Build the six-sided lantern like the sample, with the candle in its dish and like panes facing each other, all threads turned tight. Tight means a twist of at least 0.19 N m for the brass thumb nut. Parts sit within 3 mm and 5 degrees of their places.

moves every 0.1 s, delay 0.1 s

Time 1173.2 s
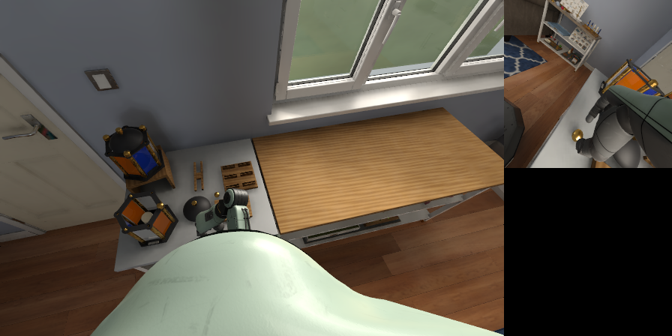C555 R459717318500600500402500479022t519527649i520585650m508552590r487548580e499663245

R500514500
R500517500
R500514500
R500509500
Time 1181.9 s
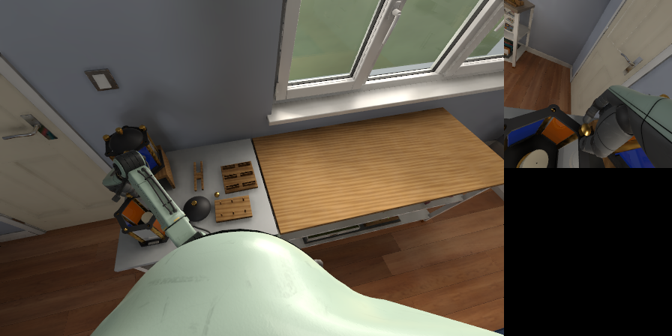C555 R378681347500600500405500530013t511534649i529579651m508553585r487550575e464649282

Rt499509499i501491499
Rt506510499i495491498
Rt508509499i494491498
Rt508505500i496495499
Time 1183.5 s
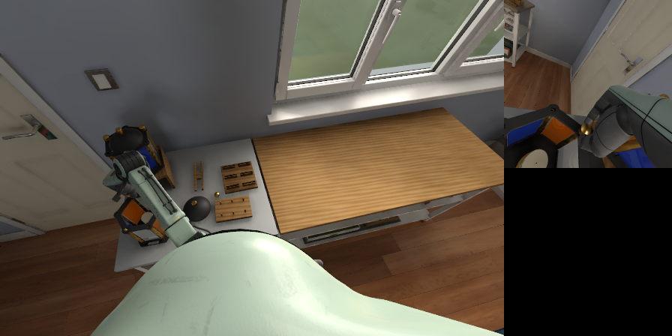C555 R378681347500600500405500530011t519535649i521577650m508553585r487550575e464649282

Rt488502500i512498500
Rt485507500i515493500
Rt488509500i511491500
Rt495509500i504492499
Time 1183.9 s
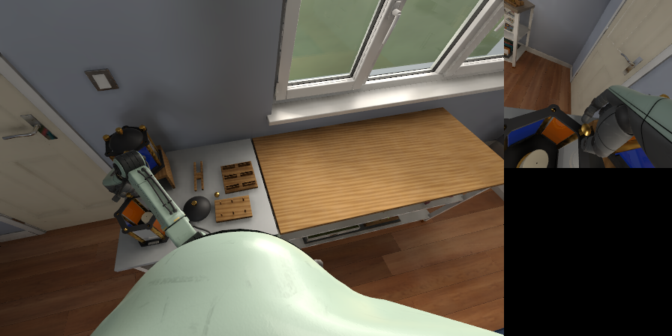C555 R378681347500600500405500530011t508535649i533577651m508553585r487550575e464649282

Rt503510499i497491498
Rt508510499i495491498
Rt509505500i496494499
Rt508504500i496495499
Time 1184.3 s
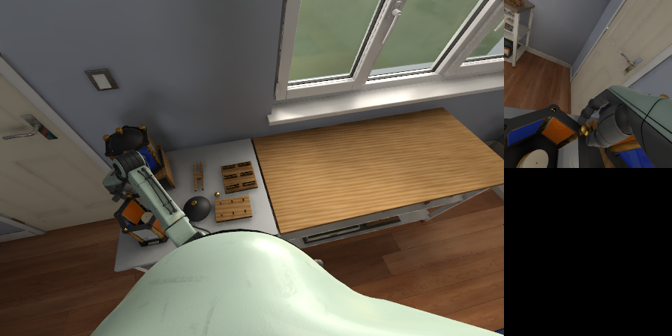C555 R378681347500600500405500530000t504545649i535568650m508553585r487550575e464649282

Rt509503499i496496498
Rt509504499i494496498
Rt511504498i494496497
Rt511505498i493495497
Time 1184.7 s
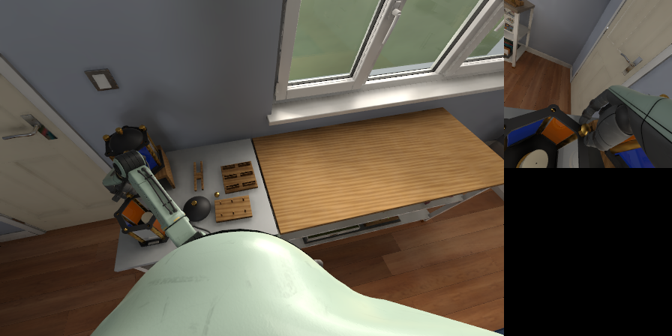C555 R378681347500600500405500530001t507542649i532571651m508553585r487550575e464648282

Rt511506498i493495498
Rt511507498i494493498
Ri496493498
Rt504499500i497501500
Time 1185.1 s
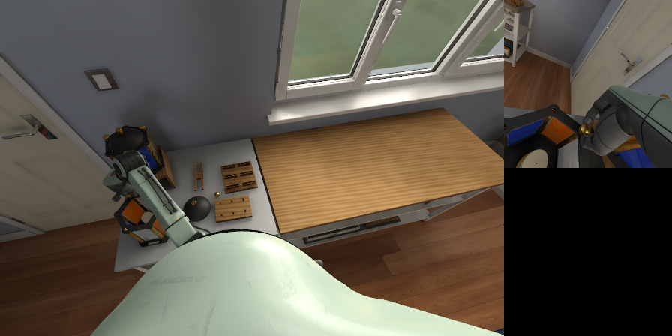C555 R378681347500600500405500530008t515537649i523575651m508553585r487550575e464648282

Rt502497500i499504500
Rt501496500i500505500
Rt498497500i504503500
Rt491500500i510500500
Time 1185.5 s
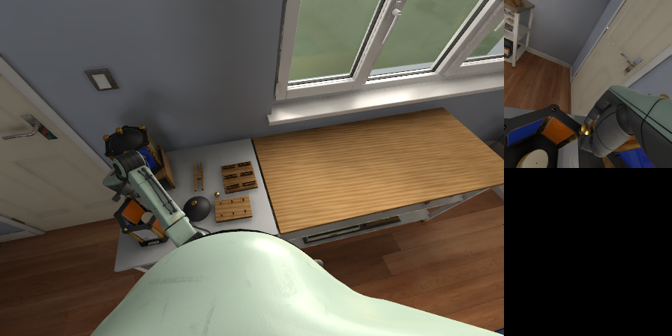C555 R378681347500600500405500530013t518534649i521579651m508553585r487550575e464649282

Rt485505500i514495500
Rt485509500i514492500
Rt492509499i507492499
Rt501510499i500491499
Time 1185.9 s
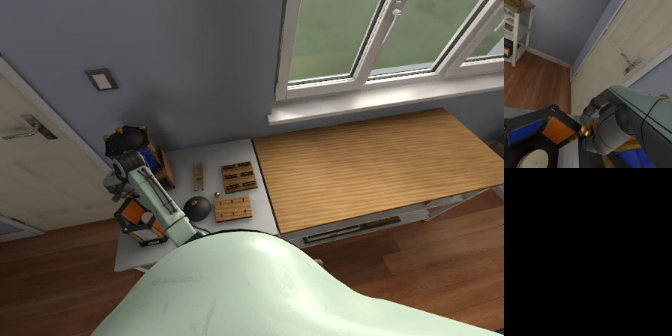C555 R378681347500600500405500530009t504537649i535576651m508553585r487550575e464649282

Rt507510499i495490498
Rt508508499i495491498
Rt508505500i496495499
Rt508504499i495496498
